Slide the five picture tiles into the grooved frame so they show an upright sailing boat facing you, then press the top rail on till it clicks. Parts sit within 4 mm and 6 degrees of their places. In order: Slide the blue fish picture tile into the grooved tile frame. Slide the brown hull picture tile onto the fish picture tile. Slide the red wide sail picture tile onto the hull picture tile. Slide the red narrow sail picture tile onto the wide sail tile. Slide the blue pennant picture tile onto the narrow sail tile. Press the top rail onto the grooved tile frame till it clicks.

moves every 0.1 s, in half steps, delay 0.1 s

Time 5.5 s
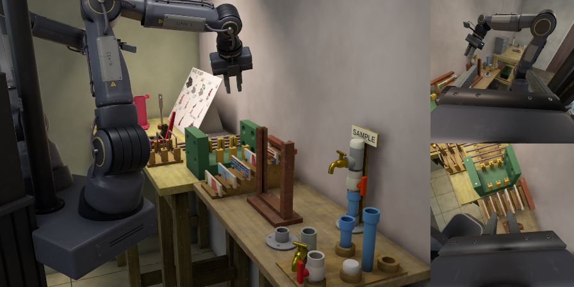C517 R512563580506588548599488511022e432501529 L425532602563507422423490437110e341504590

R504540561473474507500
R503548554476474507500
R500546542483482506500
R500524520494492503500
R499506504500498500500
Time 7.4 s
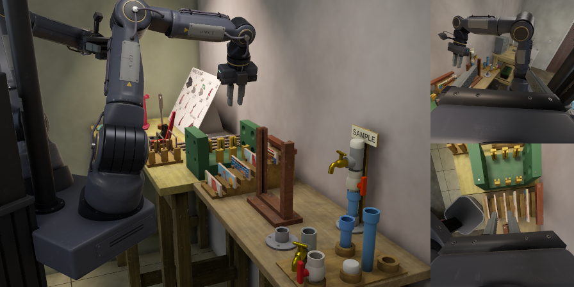C517 R513577595492595529595498532022e446509548 L425532602563507422423490437110e341504590

R499502499
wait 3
R500500497501500499500
R499496496
R499488496503500497500
R499478496503500494500
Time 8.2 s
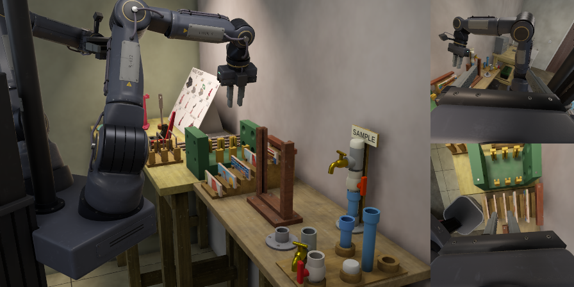C517 R513577595493595530595497532022e445509548 L425532602563507422423490437110e341504590

R499468493504500493500
R499458493508502492500
R499450490510502490500e484480462
R500442486510502490500e484478453
R500436480511502489500e483478449
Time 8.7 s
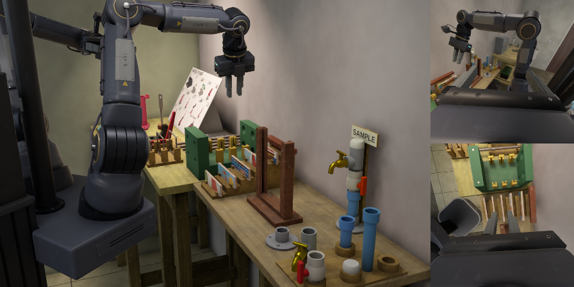C517 R513567593500594535595489531022e441506542 L425532602563507422423490437110e341504590

R500432477514504489500e483478443
R500432475516504490500e484478439
R501430470517504491500e489480432
R504432465518504493500e494480426
R507438459517506494500e500484424
